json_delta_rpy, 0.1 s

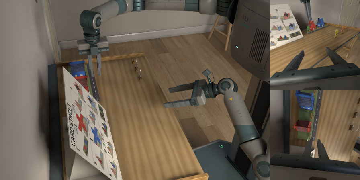R 684 -323 148, 0 0 -100, -99 16 0, 22. L 410 -117 69, 69 -59 -42, -65 -76 0, 100. Base. Camera 956 751 908, -31 -72 -62, -92 40 0

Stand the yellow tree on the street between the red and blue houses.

{"right": {"position": {"x": -23.9, "y": -4.8, "z": -0.2}}, "left": {"position": {"x": -0.2, "y": -0.5, "z": 0.0}}}
